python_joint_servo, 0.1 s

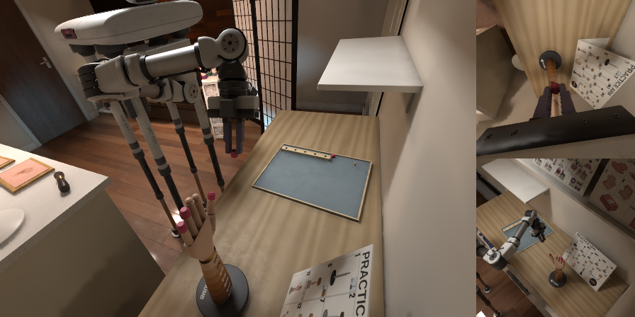R joints 76 113 -76 108 -88 100 -79, 697 -210 387, 17 -39 -91, 93 38 1, 17. Torso joints 663. Base. Camera 1012 -512 680, -57 56 -60, 76 63 -14
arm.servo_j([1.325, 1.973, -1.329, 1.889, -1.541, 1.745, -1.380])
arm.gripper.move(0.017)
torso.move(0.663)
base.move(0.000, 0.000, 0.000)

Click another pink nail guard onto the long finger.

arm.servo_j([1.356, 1.975, -1.332, 1.760, -1.568, 1.731, -1.539])
arm.gripper.move(0.000)
